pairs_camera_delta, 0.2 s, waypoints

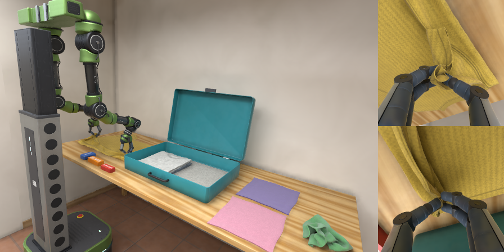R -463 203 1600, -2 96 27, 72 -17 67, 0, tips 0 -7 142, 12 8 144, -12 6 143. L -805 80 1851, 3 94 34, -98 9 -16, 0, tips 0 5 140, 12 -9 144, -12 -8 143. Base. Camera 636, 6 -97 -23

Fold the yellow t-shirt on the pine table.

R: position x=+8 y=+11 z=+16 rotation rx=-2.2 ry=+5.4 rz=+3.3 grip=+1 thumb thumb_x=+0 thumb_y=+22 thumb_z=-13 index index_x=+0 index_y=-18 index_z=-9 middle middle_x=+0 middle_y=-16 middle_z=-8 | L: position x=+16 y=+22 z=+33 rotation rx=-4.8 ry=+2.1 rz=+4.3 thumb thumb_x=+0 thumb_y=-19 thumb_z=-11 index index_x=+0 index_y=+17 index_z=-9 middle middle_x=+0 middle_y=+16 middle_z=-8 | base forward=+0 left=+0 turn_left=+0.0
